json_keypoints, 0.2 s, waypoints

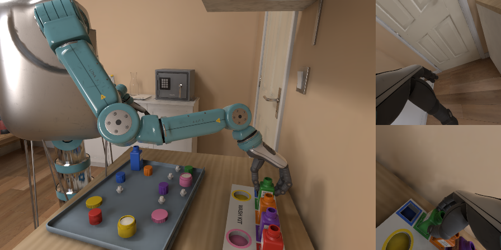R 524 -504 86, 0 0 -100, 80 -60 0, 33, tips 15 22 124, 21 69 125, 4 69 125. L 336 368 44, 0 0 -100, -100 0 0, 96, tips 15 12 123, 21 -106 124, 4 -106 125. Base. Camera 111 -915 419, 37 89 -28, 93 -38 2
{"right": {"points": [524.0, -504.1, 205.7, 502.9, -487.9, 85.8, 544.9, -519.6, 85.6], "thumb": [14.7, 21.6, 124.2], "index": [20.6, 69.0, 125.2], "middle": [3.7, 69.5, 125.0]}, "left": {"points": [335.7, 368.4, 163.6, 277.6, 368.5, 43.6, 393.6, 368.5, 43.6], "thumb": [15.2, 11.9, 123.1], "index": [21.2, -105.6, 124.2], "middle": [4.1, -106.2, 125.3]}, "base": [0.0, 0.0, 0.000]}

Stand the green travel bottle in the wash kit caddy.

{"right": {"points": [524.0, -503.9, 195.5, 508.6, -492.1, 75.5, 539.3, -515.3, 75.4], "thumb": [16.9, 41.0, 119.3], "index": [20.2, 55.2, 121.3], "middle": [4.0, 63.0, 123.1]}, "left": {"points": [335.2, 368.3, 163.8, 277.2, 368.3, 43.8, 393.2, 368.3, 43.8]}, "base": [0.2, -0.2, 0.000]}
